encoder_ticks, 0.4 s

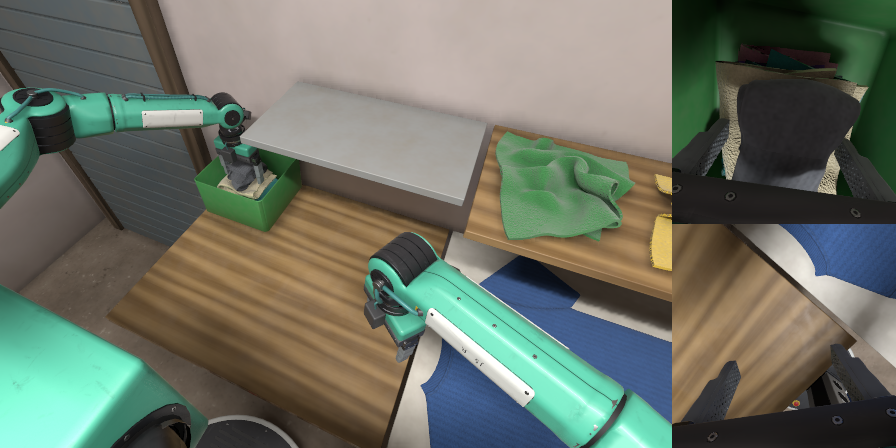R joints 85 70 -92 135 -97 86 -75, 407 -294 200, 2 1 -100, -65 -76 -2, 89. L joints 88 29 -107 63 97 -72 32, 741 252 110, 0 -1 -100, -1 -100 1, 104. Torso joints 689. Base. Camera 119 -328 808, 60 27 -75, 41 -91 -1
3016,2848,999,3581,946,3022,1200,89,3047,2382,826,2764,3154,1229,2414,104,689,0,0,2048

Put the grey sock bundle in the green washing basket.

3016,2848,999,3581,946,3022,1200,89,3050,2384,828,2766,3155,1224,2414,104,689,0,0,2048
